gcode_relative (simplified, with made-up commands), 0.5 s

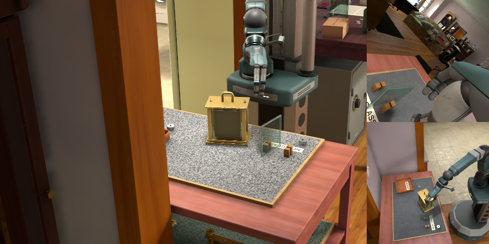R 567 330 189, 19 10 -98, 82 53 21, 38, tips 15 20 125, 21 73 125, 4 74 126. Base. Camera 2008 1218 897, -69 -58 -43, -62 78 -5

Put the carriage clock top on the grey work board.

G91 G1 X33.7 Y-78.3 Z11.3 A2.2 B-7.0 C-6.6 S28.1
M100 (thumb) 0.0 1.2 0.0
M100 (index) -0.1 -0.1 0.0
M100 (middle) 0.0 -0.8 0.0
